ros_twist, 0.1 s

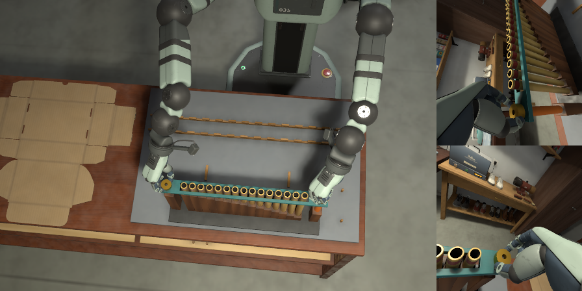R 697 -325 257, 16 22 -96, 81 -58 0, 11, tips 14 23 104, 14 56 105, 6 38 53, -8 34 48. L 698 95 258, 25 24 -94, -68 73 0, 11, tips 14 -23 104, 12 -56 105, 6 -37 53, -8 -35 48. Base. Camera 1066 -75 1664, -33 -8 -94, -10 99 -5

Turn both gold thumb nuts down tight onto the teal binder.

right_twist: {linear: {x: -0.007, y: 0.010, z: 0.009}, angular: {x: 0.25, y: -0.33, z: -1.59}}
right_gripper: {position: 0.000}
right_thumb: {thumb_x: 0.000, thumb_y: 0.000, thumb_z: 0.000}
right_index: {index_x: 0.000, index_y: 0.000, index_z: 0.000}
right_middle: {middle_x: 0.000, middle_y: 0.000, middle_z: 0.000}
right_ring: {ring_x: 0.000, ring_y: 0.000, ring_z: 0.000}
left_twist: {linear: {x: 0.004, y: 0.002, z: -0.001}, angular: {x: 0.18, y: -0.42, z: -1.53}}
left_gripper: {position: 0.000}
left_thumb: {thumb_x: -0.003, thumb_y: 0.061, thumb_z: 0.020}
left_index: {index_x: -0.011, index_y: -0.059, index_z: 0.030}
left_middle: {middle_x: 0.000, middle_y: 0.000, middle_z: 0.000}
left_ring: {ring_x: 0.000, ring_y: 0.000, ring_z: 0.000}
cmd_vel: {linear: {x: 0.000, y: 0.000}, angular: {z: 0.00}}
